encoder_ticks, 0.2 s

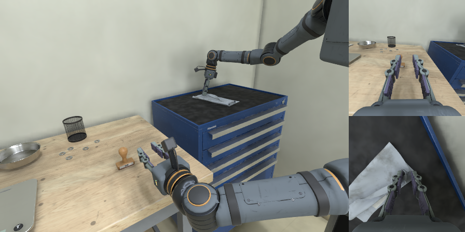R joints 28 46 55 48 -81 -36, 534 -570 85, 23 5 -97, 19 -98 -1, 22. L joints 12 20 64 119 -54 -100, 628 214 129, 71 -70 0, -70 -71 9, 30. Torso joints 869. Camera 447 629 416, 22 -90 -38, -97 -22 -5
2361,2572,2678,2592,1128,1642,22,2188,2276,2781,3399,1429,914,30,869

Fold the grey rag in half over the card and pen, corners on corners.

2432,2564,2576,2562,1142,1579,22,2188,2276,2780,3399,1429,914,30,869
